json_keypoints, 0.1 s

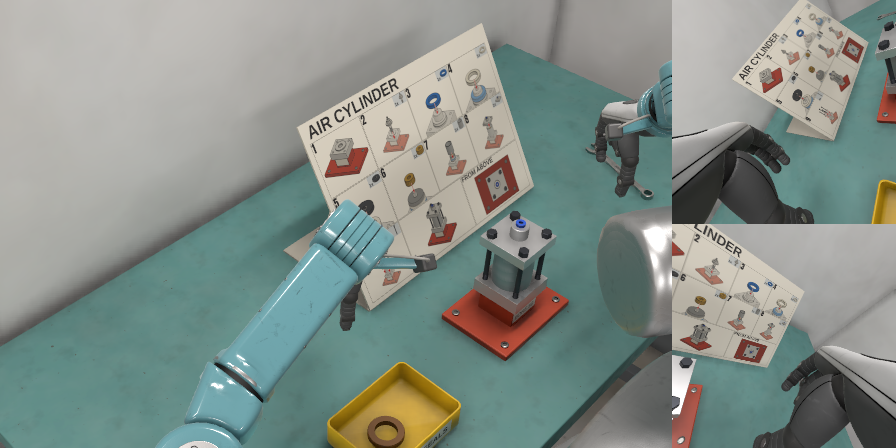R 492 -236 231, 0 1 -100, 92 -40 0, 40, tips 15 9 125, 15 84 125, 7 43 74. L 526 189 172, 0 0 -100, -96 28 0, 57, tips 15 -10 124, 21 -83 126, 4 -83 125. Base. Camera -159 616 1005, 64 -40 -66, -52 -85 0
{"right": {"points": [492.1, -236.3, 350.7, 465.0, -223.7, 230.7, 519.7, -247.5, 230.7], "thumb": [15.5, 9.0, 124.6], "index": [15.2, 84.3, 125.5], "middle": [6.5, 43.1, 74.2]}, "left": {"points": [525.3, 189.2, 292.4, 488.5, 200.2, 172.3, 562.8, 178.4, 172.4], "thumb": [15.2, -10.3, 124.4], "index": [21.5, -82.8, 125.5], "middle": [4.1, -82.8, 125.2]}, "base": [0.0, 0.0, 0.000]}

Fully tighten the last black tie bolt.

{"right": {"points": [479.9, -264.0, 351.7, 449.7, -263.5, 231.8, 509.2, -265.0, 231.6], "thumb": [15.6, 9.0, 124.4], "index": [15.2, 83.7, 125.3], "middle": [6.6, 43.2, 74.4]}, "left": {"points": [525.3, 189.1, 292.1, 488.2, 200.3, 172.1, 563.1, 178.3, 172.2], "thumb": [15.3, -10.2, 124.4], "index": [21.4, -83.0, 125.5], "middle": [4.1, -82.9, 125.2]}, "base": [0.1, 0.0, 0.000]}
